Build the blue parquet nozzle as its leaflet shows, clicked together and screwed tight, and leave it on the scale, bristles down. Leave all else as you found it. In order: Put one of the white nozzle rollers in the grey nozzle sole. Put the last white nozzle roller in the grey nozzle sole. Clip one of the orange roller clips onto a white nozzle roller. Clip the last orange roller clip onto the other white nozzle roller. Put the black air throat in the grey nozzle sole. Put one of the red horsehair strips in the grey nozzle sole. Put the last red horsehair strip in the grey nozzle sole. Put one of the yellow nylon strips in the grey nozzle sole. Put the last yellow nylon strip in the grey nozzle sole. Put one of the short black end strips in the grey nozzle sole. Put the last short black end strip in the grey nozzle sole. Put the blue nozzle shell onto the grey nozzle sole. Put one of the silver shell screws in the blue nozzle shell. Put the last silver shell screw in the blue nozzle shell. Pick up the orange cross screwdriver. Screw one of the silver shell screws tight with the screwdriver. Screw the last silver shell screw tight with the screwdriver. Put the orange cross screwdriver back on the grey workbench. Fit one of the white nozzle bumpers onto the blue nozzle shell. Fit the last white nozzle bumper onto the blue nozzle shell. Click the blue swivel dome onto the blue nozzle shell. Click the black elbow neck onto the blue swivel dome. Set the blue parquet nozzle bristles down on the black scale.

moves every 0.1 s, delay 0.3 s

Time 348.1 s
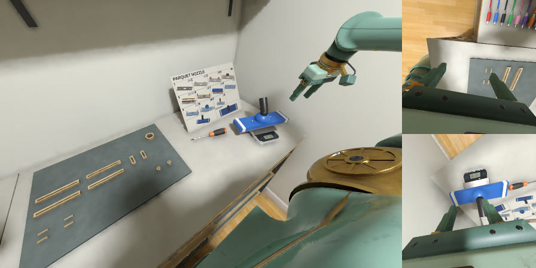C544 R596566373493597525405501468059e618508290 L382593238500600500451500587100e381538166 E463544

done
